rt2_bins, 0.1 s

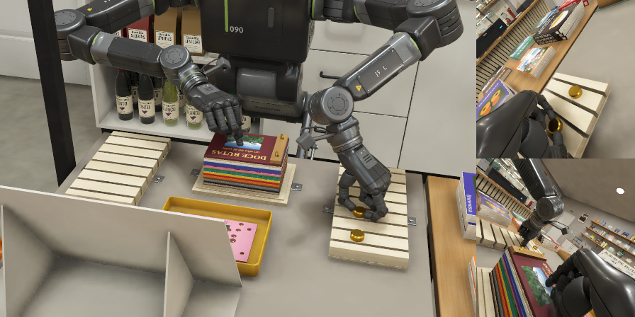R 505 57 885, 36 43 -83, 53 63 56, 0, tips 21 44 81, 24 49 125, 6 43 74, -10 40 66, -23 39 60. L 591 330 814, 0 0 -100, -47 -88 0, 10, tips 17 -29 106, 18 -64 108, 6 -44 64, -10 -41 58, -21 -41 52. Camera 1547 304 1531, -82 -19 -54, -24 97 2

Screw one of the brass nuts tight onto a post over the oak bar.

0 128 128 128 128 128 128 255 128 128 128 128 128 128 128 128 128 128 128 128 128 128 128 128 129 132 128 128 128 255 128 128 128 128 128 128 128 127 128 127 127 127 128 128 128
